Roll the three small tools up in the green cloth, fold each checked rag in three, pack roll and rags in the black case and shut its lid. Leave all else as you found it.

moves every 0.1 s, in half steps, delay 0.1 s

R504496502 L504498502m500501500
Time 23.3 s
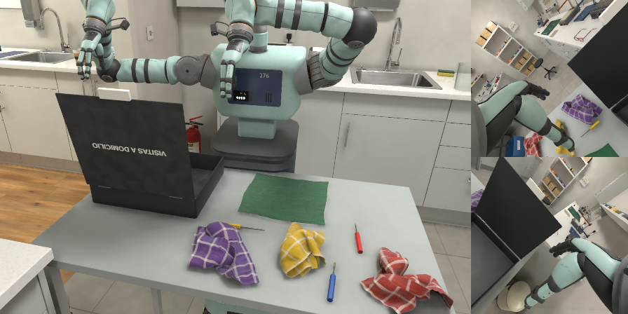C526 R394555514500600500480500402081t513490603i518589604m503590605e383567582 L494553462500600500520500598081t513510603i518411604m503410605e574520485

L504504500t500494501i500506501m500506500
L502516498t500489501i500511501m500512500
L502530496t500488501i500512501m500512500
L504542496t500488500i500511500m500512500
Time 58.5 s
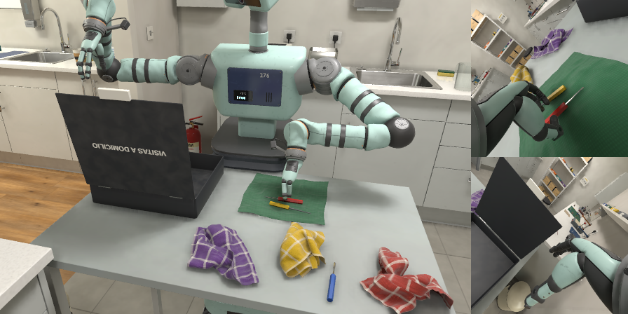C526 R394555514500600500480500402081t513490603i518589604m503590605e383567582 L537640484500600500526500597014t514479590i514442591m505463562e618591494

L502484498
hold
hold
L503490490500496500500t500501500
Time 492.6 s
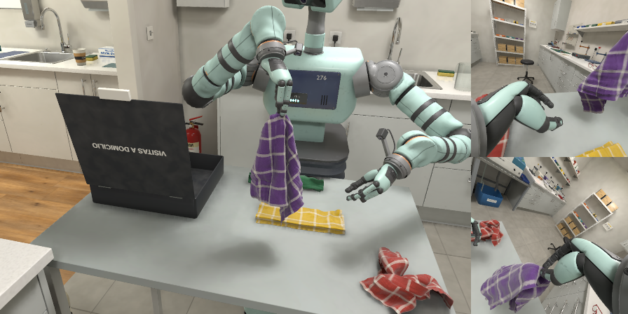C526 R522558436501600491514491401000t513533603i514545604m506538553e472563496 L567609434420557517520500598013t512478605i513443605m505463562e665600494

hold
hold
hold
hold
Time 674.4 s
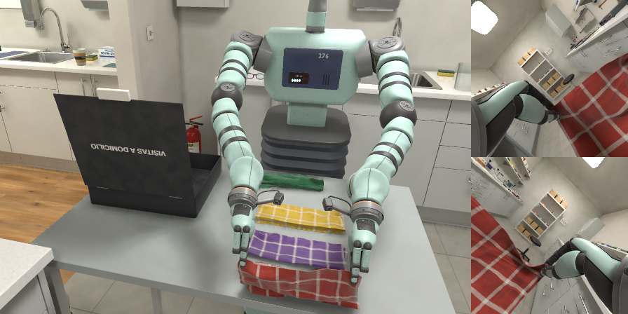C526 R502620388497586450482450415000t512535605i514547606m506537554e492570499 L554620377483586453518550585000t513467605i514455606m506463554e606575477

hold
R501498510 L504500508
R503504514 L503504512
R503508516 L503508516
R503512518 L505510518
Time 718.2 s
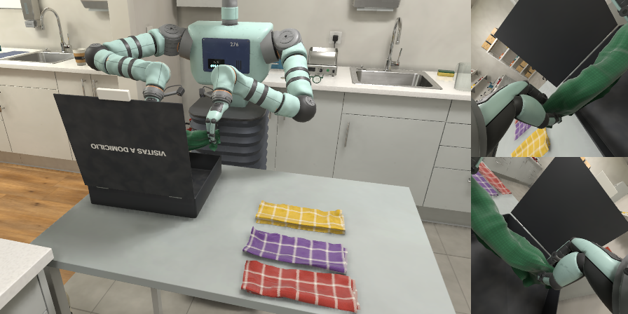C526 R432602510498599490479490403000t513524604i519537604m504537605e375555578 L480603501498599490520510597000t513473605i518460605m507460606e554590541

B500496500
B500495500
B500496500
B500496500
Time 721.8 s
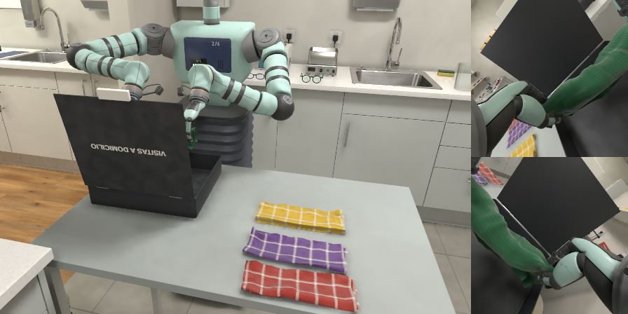C526 R415603513498599490479490403000t513524604i519537604m504537605e358555581 L463603504498599490520510597000t513473605i518460605m507460606e537590544

R501510484 L501510484
R499514482502500500500 L501514480
R499516480 L499516478502500500500
R499518478 L499518478
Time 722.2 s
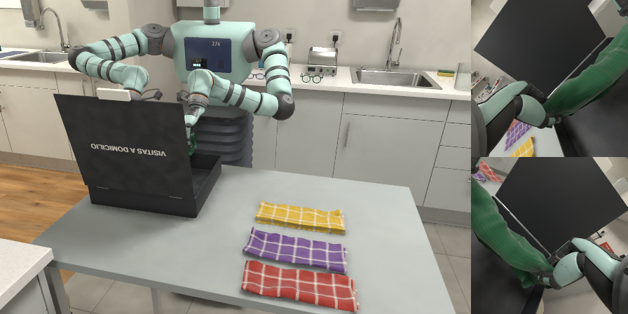C526 R414607508498600491479491403000t513524604i519537604m504537605e360558580 L462607499498600491520509597000t513473605i518460605m507460606e537589544

R499520480500500500500 L499520480
R499522484 L499522484
R499524488 L499524490
R500526496 L500526496
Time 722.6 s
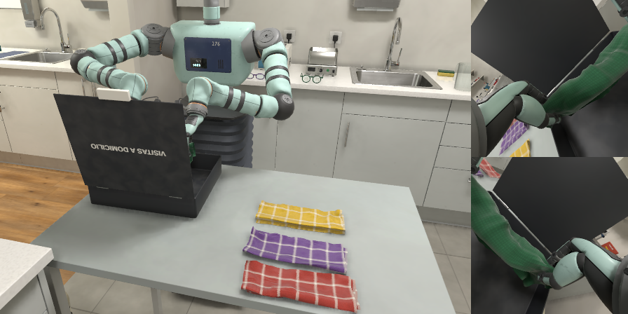C526 R414613504498600492479491403000t513524604i519537604m504537605e362561578 L462613495498600491520509598000t513473605i518460605m507460606e537589544

R500526502 L502526502
R501524510502500500500 L503524510502500500500
R505522516504500500500 L505522516504500500500
R507520522504500500500 L505522522504500498500
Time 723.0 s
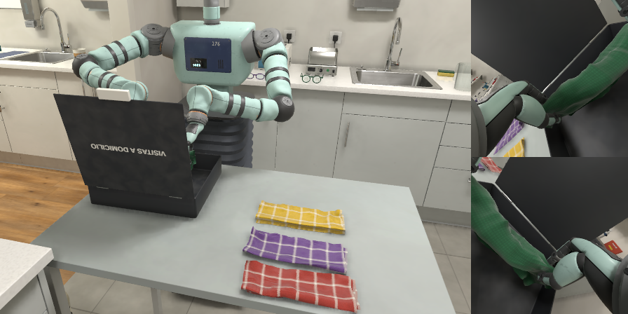C526 R414619505498600493479493402000t513524604i519537604m504537605e362565579 L462619496498600493520507598000t513473605i518460605m507460606e538592546

R507520524504500498500 L507520524504500498500
R505520524506500498500 L507520524506500498500
R507518524508500498500 L507520524510500499500
R506518526510500499500 L506518526512500499500
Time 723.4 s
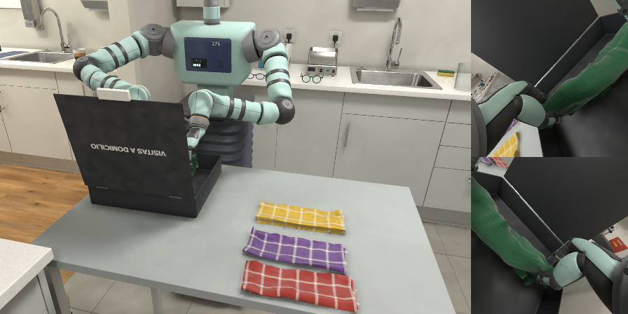C526 R415624511499600498479497402000t513524604i519537604m504537605e362567580 L463624502499600498520502598000t513473605i518460605m507460606e539595549

R506520526512500497500 L506518526512500499500e504504504
R507518524512500497500 L507518524510500497500
R507518524512500499500 L507518524512500497500
R504518526516500497500 L505518524516500497500
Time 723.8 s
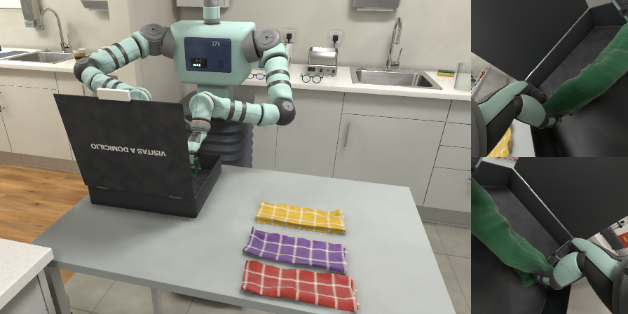C526 R417629516501600507479507402000t513524604i519537604m504537605e362569581 L465629507501600507520493598000t513473605i518460605m507460606e539597550

R504518526518500495500 L507518524518500497500
R505518524518500495500 L507518524518500495500
R507518524520500495500 L507518524520502495500
R507516522522500497500e507496490 L507516524520502495500
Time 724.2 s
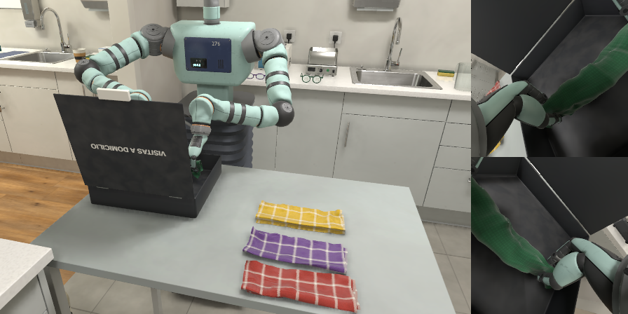C526 R418634522505598521480522405000t513524604i519537604m504537605e362569581 L466634513505598522520478595000t513473605i518460605m507460606e538598551

R507514522520500497500e509494488 L505514522520500495500
R505510520520500495500 L505512520522500497500
R503510516520500495500 L505510516520500497500
R505508516520500495500 L505508516520500495500
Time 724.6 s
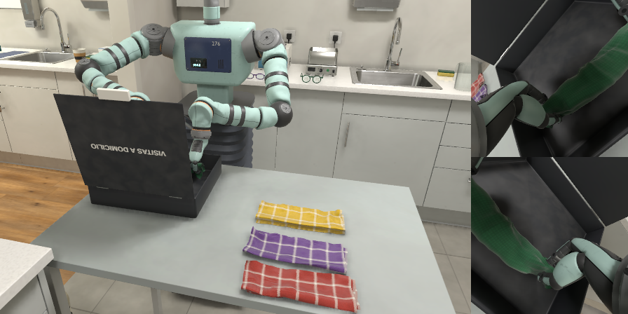C526 R419637527507593537481538409000t513524604i519537604m504537605e364568579 L467638518507593537520462591000t513473605i518460605m507460606e537598551

R505506514522500495500 L503506514520500495500
R503506512522500495500 L503504512520500495500
R503504512520500495500 L503504512522500495500
R502502508520500495500 L504504508520500495500
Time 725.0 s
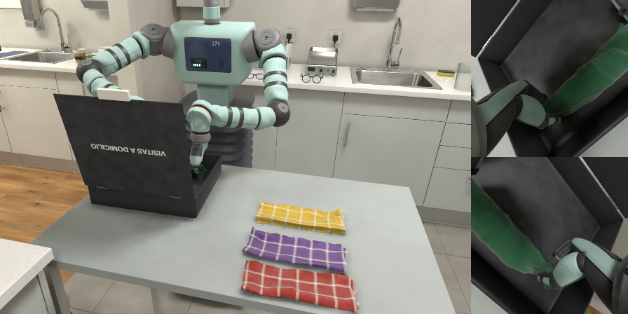C526 R419639530511585552482553417000t513524604i519536604m504537605e366569577 L467639521511585552518447583000t513473605i518461605m507460606e534597550

R502502506520500497500 L502502506520500495500
R502500504516500497500 L502500504518500497500
R500500504514500497500 L502498504514500499500
R502498504510500499500 L502498504510500499500
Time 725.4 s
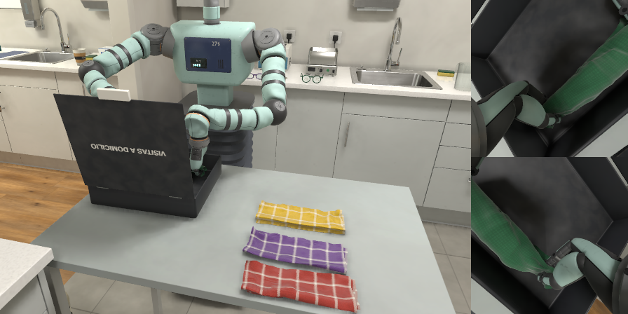C526 R419640531513577563484564425000t513524604i519536604m504537605e369569574 L468640522513577563516436575000t513473606i518461604m507460606e531595548

R502498502506500498500 L502498502506500498500
R502498502504500498500 L502498502
hold
R500496502 L502498502500500500500
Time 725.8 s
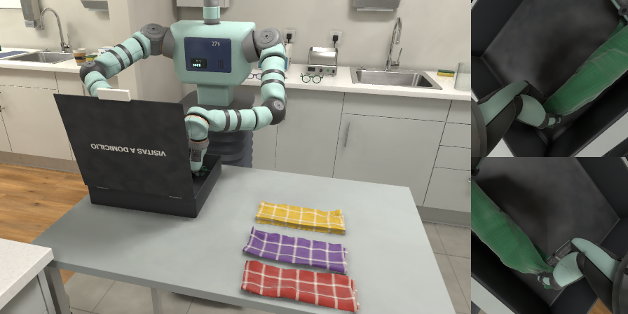C526 R420640531514574566484567427000t513524604i519536604m504537605e370569574 L468640522513575565516433573000t513473606i518461604m507460606e530595548

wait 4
R500498502
hold
R500496502
hold
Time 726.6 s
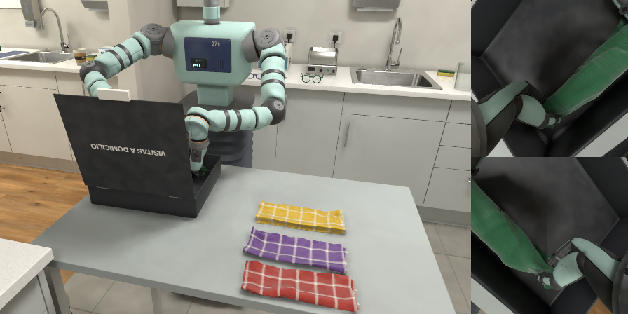C526 R419640531514574565484567427000t513524604i519536604m504537605e370569574 L468640522513575565516433573000t513473606i518461604m507460606e530595548

hold
hold
R502498504 L502496504
R502498506 L502498506
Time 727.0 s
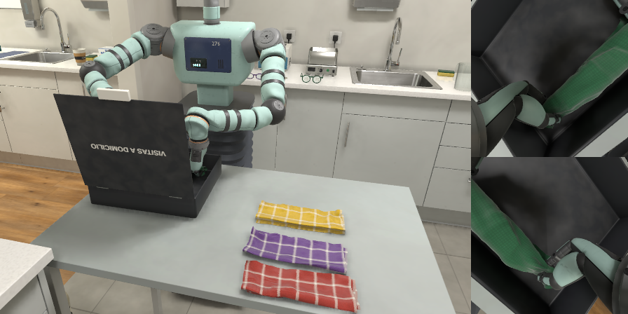C526 R419640531514574565484567427000t513524604i519536604m504537605e370569574 L468640522513575565516433573000t513473606i518461604m507460606e531595548

R502498506 L502498506
R502498506 L502498506
R502498506 L502498506
L502498504
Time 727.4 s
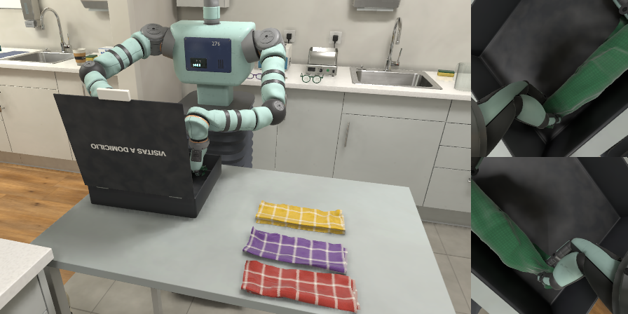C526 R419640532514574565484567427000t513524604i519536604m504537605e369569574 L468640523513575565516433573000t513473606i518461604m507460606e531595548

R502498504
L502498502
hold
hold
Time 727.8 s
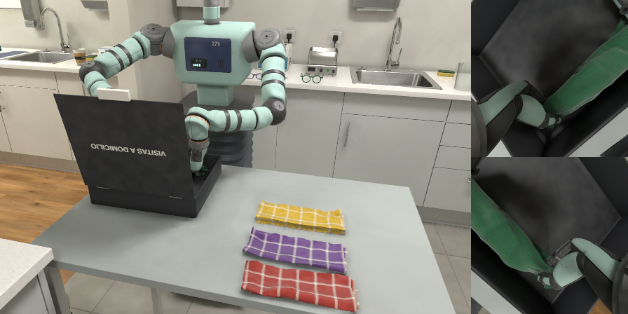C526 R420640533514574565484567427000t513524604i519536604m504537605e369569574 L468641523513575565516433573000t513473606i518461604m507460606e531595548

Rt501516495 Li498511495
Rt501512497i498498499m499501499 Lt501485495i499505498m497502498
Rt500503499i499510502m499512501 L502496502t500497498i500491501m497492499
Rt500497500i501520503m500518501 Lt500505499i499484501m498484499
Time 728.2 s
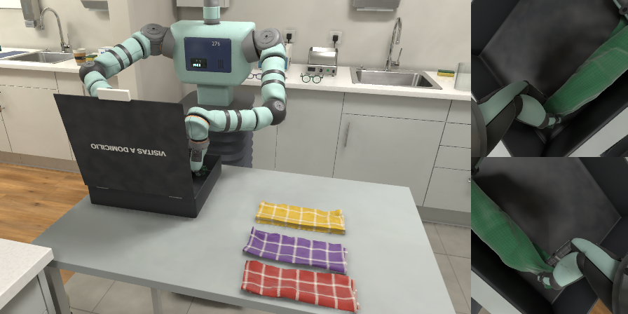C526 R420640533514574565484567427002t513526604i518539605m503541605e369569574 L468641523513575565516433573001t513472605i518458605m504458606e531595548

Rt500494501i500519501m500515500 Lt500508499i499483500m499485499
Rm500511500 Lm499489500
R500498500t500498500m500510501 Lt500504500i500495500m499490501
Ri499504500m500510502 Lt500501500i500497500m500490501
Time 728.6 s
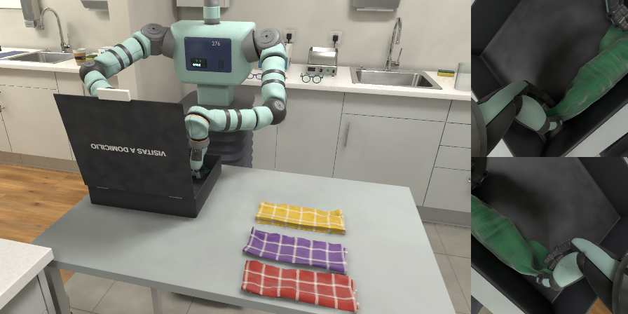C526 R420640533514575565484567427021t513521605i518556605m503553604e369569574 L468640524513575565516434573021t513479604i517444605m503447604e531595548

Rm500509502 Li501497500m500490501
Rm500510502 Lm500489502
Rm500510502 Li500497501m500489503
Rm500511502 Lm500488503
Ri500502500m500511503 Lm500488503
Rm500512503 L500502498m500488504
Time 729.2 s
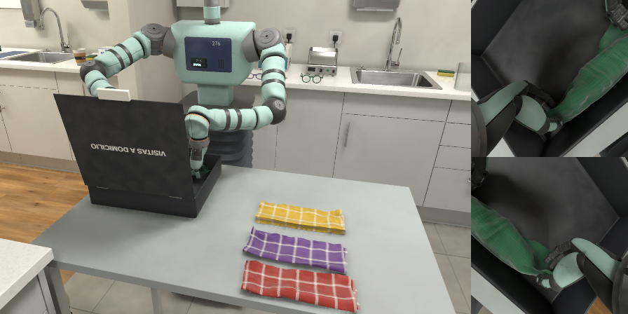C526 R420640533514575565484566427022t513521604i517558605m504555604e369569574 L468640523513575565516434573023t513479604i518443605m504445604e531595548

R500502498 Lm500487504
R500500498m500512503 L500502498
R500500498i501501501m500512503 L500500498
R498498496i501500500m500512502 L500498496m499487502
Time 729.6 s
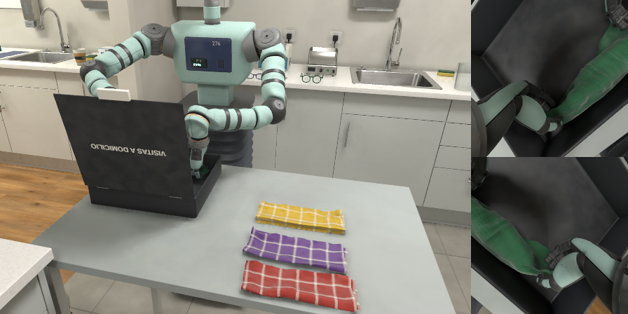C526 R420639532514575565484566427024t513521604i517559605m504557605e369569574 L468639523513575565516434573024t513479604i518442606m504443606e531595548

R498496494i500499500 L500496494
R498492494m500510502 L500492492i500501500
R500488492 L500490492m500491501
R499486490t500502500i500498500m500499500 L499486490m500497500
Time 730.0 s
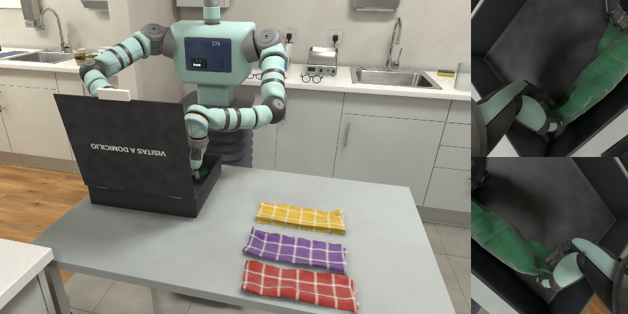C526 R419638530514574565484567427028t513521604i518558605m504565607e370568573 L467638521513575565516433573028t513479604i518442606m503435607e530593547

R499482488t500507499i500496499m500493498 L499482488t500495499i500504499m500506499
R499478488t501512497i500493498m500490497 L499478488t501489498i500508498m500511498
R499476488t500497500i500501500m500496499 L497476486t501483496i500511497m501511497
R497474484 L497476484t500504501i500498501m500501500
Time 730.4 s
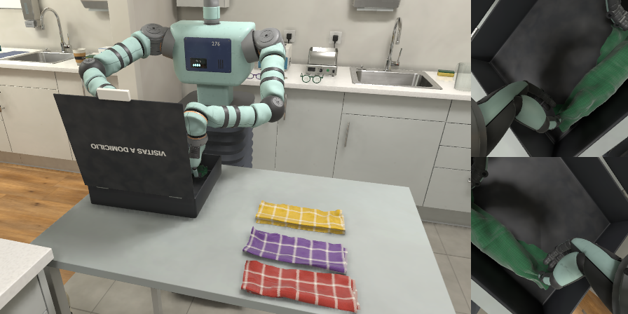C526 R418634527514574565484567427014t513529603i518553604m504557605e370566572 L467634518513575565516433573010t514469602i518449604m503444605e529590545

R497476482 L497476484i500493501m500499500
R499486490 L499484490m500498501
R500494498 Li500497500
hold
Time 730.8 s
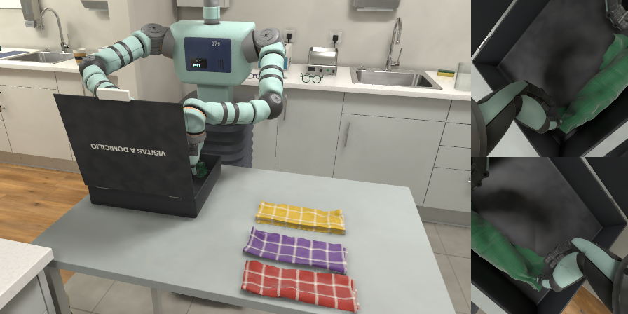C526 R418631524514574566484567427024t513521604i518557605m504558605e371564571 L466631515513574565516433573023t513478604i518443605m503442605e527588543

hold
R502490502496500502500 L504490502496500500500
R502482500490500503500 L504484500490500501500
R502476500484500503500 L504476498486500503500
R502470500482500503500 L504470498482500505500
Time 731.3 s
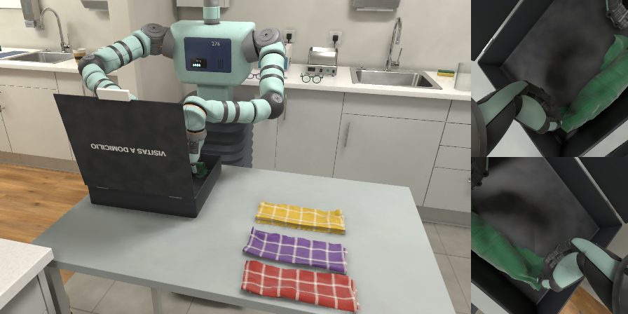C526 R418629524513578561483563424024t513521604i518557605m504558605e369562572 L466629514513578561516437576023t513479604i518443605m504442605e530588543

R502462498476500505500 L504462496476500507500
R504458496472500506500 L506458496472500506500e522502501
R506462498469500508500 L510462497470500506500
R508470502469500508500 L512468501470500506500
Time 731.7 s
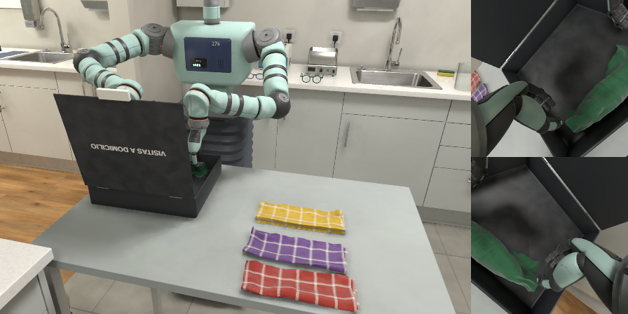C526 R418622522509589545481546413024t513521604i518557605m504558605e364558575 L467622513509589545519454587023t513479604i518443605m504442605e536588543

R510476507470500506500 L514476503470500506500
R514482507470500506500 L516484505470500506500
R514486509472500506500 L516486507470500506500
R514486509472500506500 L518486507472500506500
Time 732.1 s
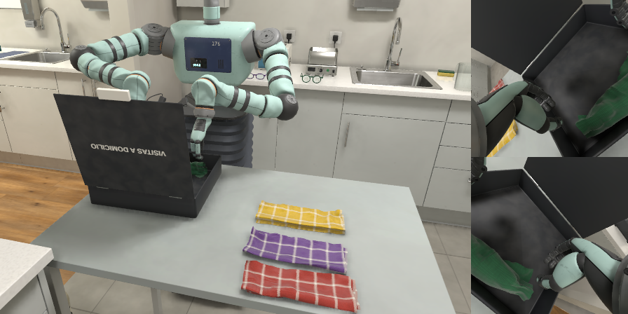C526 R420617522504597522479522405024t513521604i518557605m504558605e362557577 L470618512504597522520478595023t513479604i518443605m504442605e543591546

R514486509470500506500 L516486507472500506500
R515486509469498508500 L516486507470500506500
R514486509469500508500 L516486507470500506500
R514486509470500506500 L516486507470498506500
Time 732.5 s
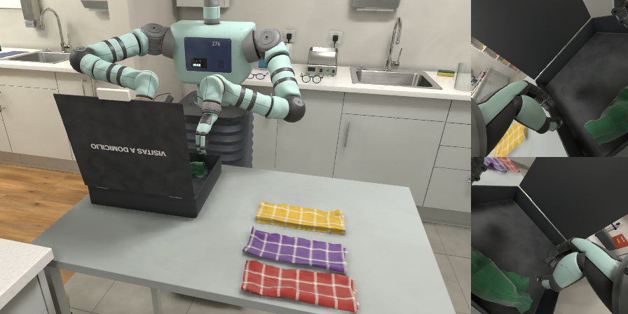C526 R423615523499600499479499402024t513521604i518557605m504558605e361559578 L474615513499600499521501598023t513479604i518443605m504442605e550594550

R514488507474500504500 L514488507474500506500
R512490507480500505500 L512490507480500505500
R508492504484500503500 L510492505484500503500
R504494504488500503500 L506494502488500501500
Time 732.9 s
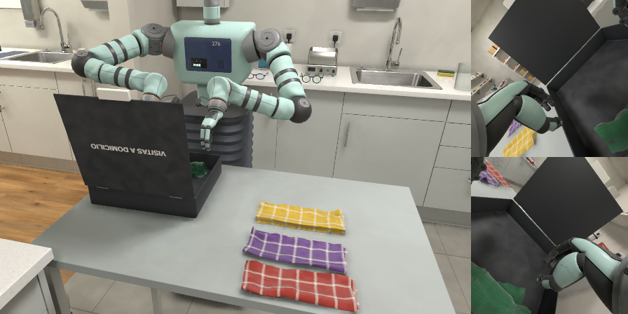C526 R425612524495598480480480404024t513521604i518557605m504558605e362563579 L476613513495598480520521596023t513479604i518443605m504442605e555595553

L502496502
hold
hold
hold
hold
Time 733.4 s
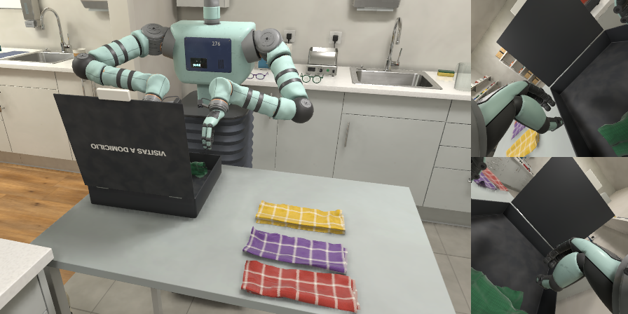C526 R426612524494597477480476405024t513521604i518557605m504558605e362564579 L477613513495597477520524595023t513479604i518443605m504442605e556595554

R502496502 L500498502
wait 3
B501505500
B502513500
B503523500
B504532500
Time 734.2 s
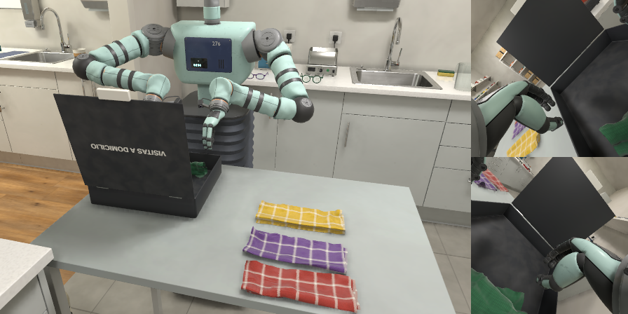C526 R428612523495597476480476405024t513521604i518557605m504558605e368564577 L479612512495597476520524595023t513479604i518443605m504442605e561595552

B505541500
B507548500
B508554500
B508558500
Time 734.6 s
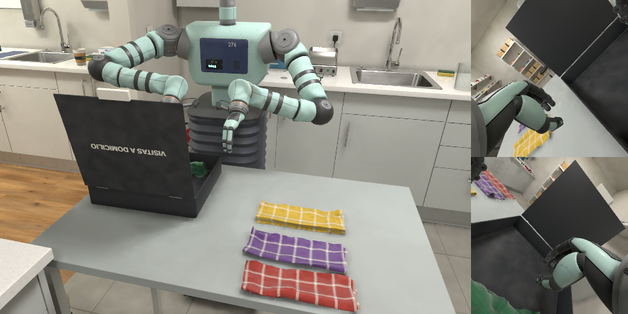C526 R448612516494597477480476405024t513521604i518557605m504558605e388564569 L499612505495597476520524595023t513479604i518443605m504442605e581595545

B508562500
B508565500
B509567501
B509566501
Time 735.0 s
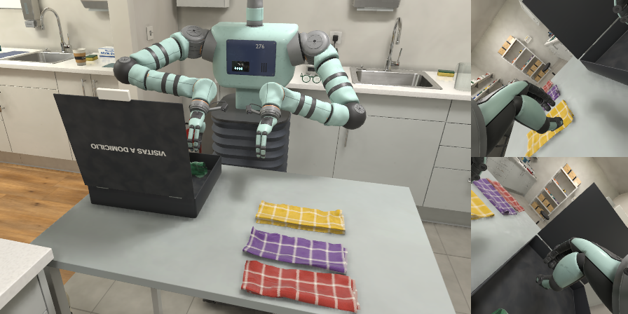C526 R475612507495597477480476405024t513521604i518557605m504558605e415563560 L525613496495597477520524595023t513479604i518443605m504442605e608595535

B509564500
B508560500
B507556500
B507550500
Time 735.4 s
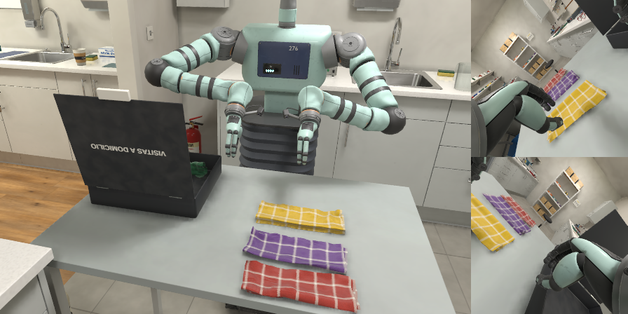C526 R502612497494597477480476405024t513521604i518557605m504558605e441563551 L553613486495597477520524595023t513479604i518443605m504442605e634595526

B506543500
B505536500
B504527500
B502518500
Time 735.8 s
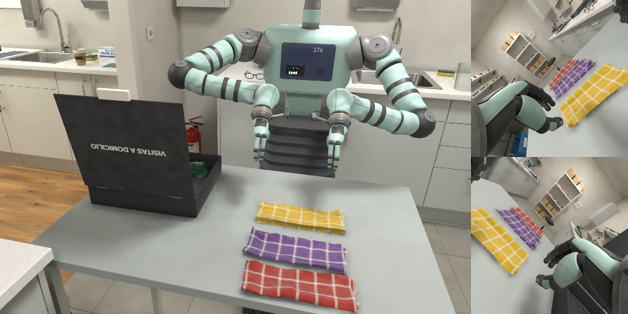C526 R520612491494597477480476405024t513521604i518557605m504558605e456563546 L571613480495597477520524595023t513479604i518443605m504442605e650595521

B501509500
hold
hold
hold
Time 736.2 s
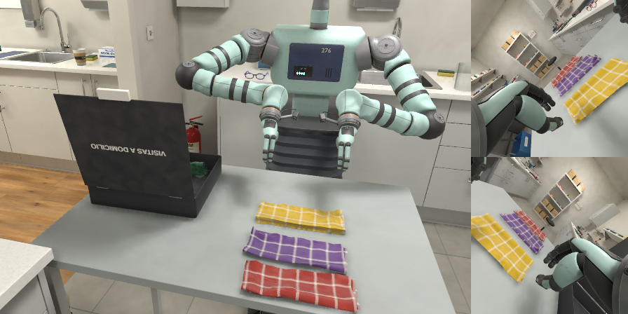C526 R523612490494597477480476405024t513521604i518557605m504558605e459563545 L573613479495597477520524595023t513479604i518443605m504442605e652595520

hold
hold
hold
hold
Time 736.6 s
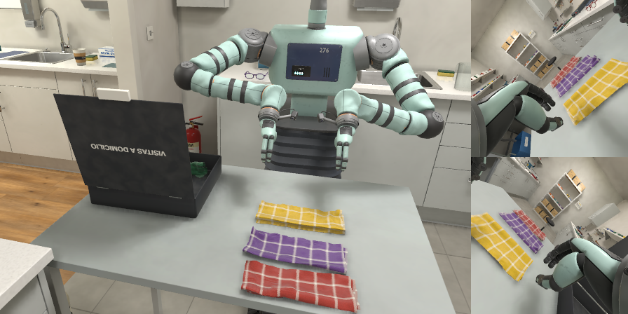C526 R523612490494597477480476405024t513521604i518557605m504558605e459563545 L573613479495597477520524595023t513479604i518443605m504442605e652595520

hold
R498504498t500498500i500503500m500502500 L498504498t500502500i500499500m500499500
R500512492502500500500t500497500m500503500 L498512492502500500500t500503500i500497500m500497500
R501522486504500498500i500503500 L499520488504500500500t500503500
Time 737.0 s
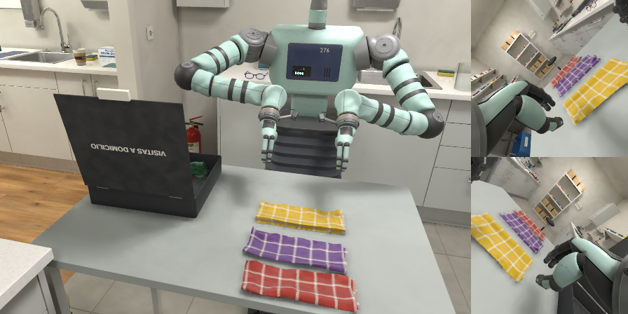C526 R522613489494597477480476405026t513520604i518559605m504559605e459564544 L573614479495597477520524595025t513479604i518442605m504442605e652595520

R501530482504500498500 L499528482504500498500
R499536478504500498500 L495536478504500498500
R500542474504500498500 L494542474506500498500
R500546472506500498500 L496544472506500498500
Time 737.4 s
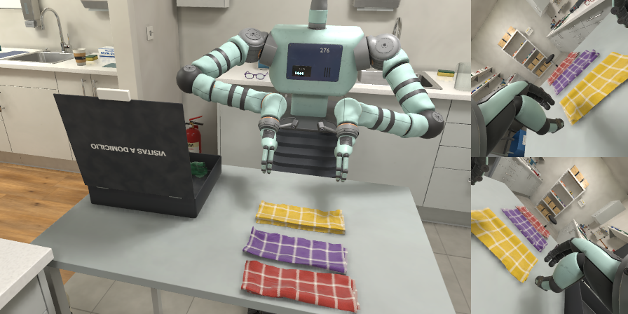C526 R522621485496598481479480404030t513518604i518561605m504561605e462568544 L572621474496598481520520596029t513482604i518440605m503439605e651595519

R498548472506500498500e519512489 L496546474506502498500e492494492
R497548476504500498500 L495548478e492496494
R499548482504500498500 L497548482504500500500
R499542488504500498500 L499542488506500500500
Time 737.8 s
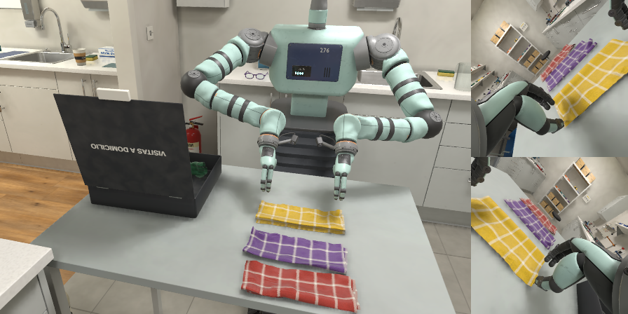C526 R522633478497599485479485403030t513518604i518561605m504561605e465572542 L571633468497599485521515597029t513482604i518440605m503439605e649595519

R500536494 L498534492
R498526496502500500500 L498526496502500500500
R498516498 L500518498
R500508500 L500508498
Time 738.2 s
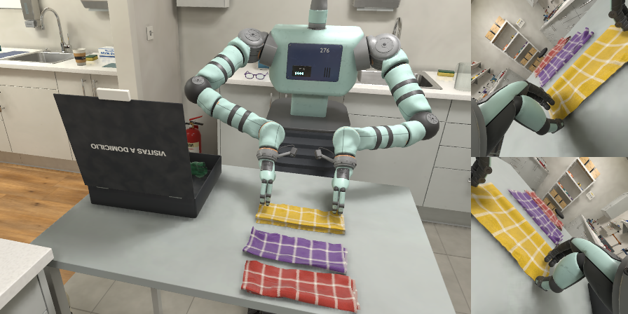C526 R522641476497599488479487403030t513518604i518561605m504561605e467575542 L571641466497599488521512597029t513482604i518440605m503439605e648596519

hold
hold
hold
R502500502 L502500502
R504504502 L502504502
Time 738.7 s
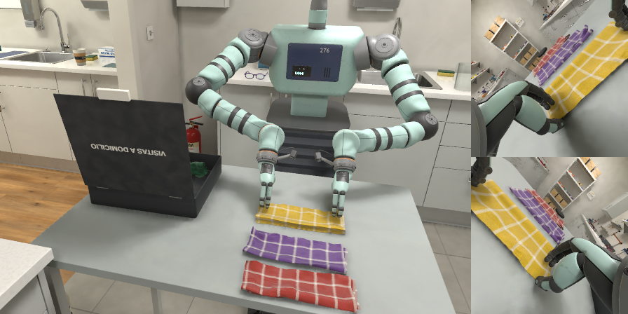C526 R522642476497599488479487403030t513518604i518561605m504561605e468576542 L571642465497599488521513597029t513482604i518440605m503439605e647596519

R504506500 L500506502
R504506500 L500506502
Rt500500501 L500504502
Rt501500501
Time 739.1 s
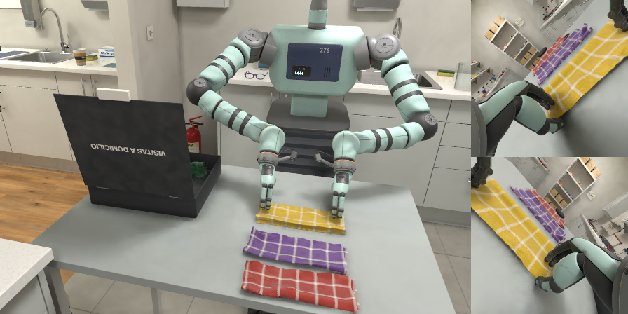C526 R522643476497599488479487403030t512518604i518561605m504561605e469576542 L571643466497599488521513597029t513481604i518440605m503439605e647597519

hold
Lt500502501
Rt501502500i500498500m500497500 Lt500498501i500501501m500503500
R500504500500500500500t501504500i500496500m500495500 Lt500496501i500504501m500505500
Rm500495500 Lt500495500m500505500
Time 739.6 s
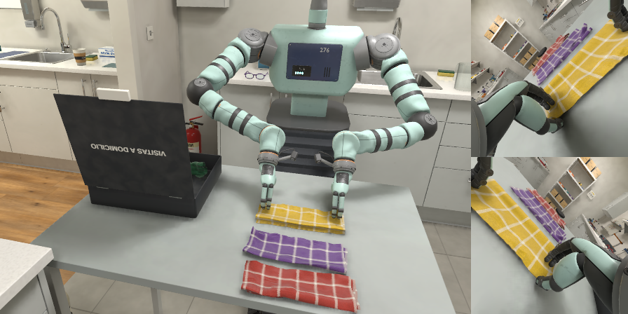C526 R522643476497599488479488403028t512519604i518560605m504559605e469576541 L571643466497599488521512597028t512481605i518440606m504441605e647597519

R500502500t501504500i500496500m500495500 Lt500494500i500507500m500505500
Rt501504500i500496500m500495500 Lt500493500i500507500m500505500
Rt501504500i500496500m500495500 Li500507500m500505500
Rt501505500i500496500m500495500 Lt500493499i500507499m500505499
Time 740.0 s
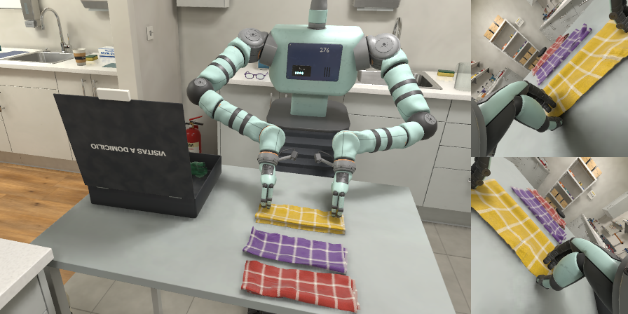C526 R523643476497599488479488403020t512522604i518555605m504553605e469576541 L571643466497599488521512597017t512477605i518448606m504447605e647597519

Rt501505500i500496500m500495500 Lt500492499i500508499m500506500
Rt501505500i500496500m500495500 Lm500505500
Rt501505500i500496500m500495500 Lt500494500i500505500m500505500
Rt500506500i500495500m500494500 Lt500495500i500505499m500505500
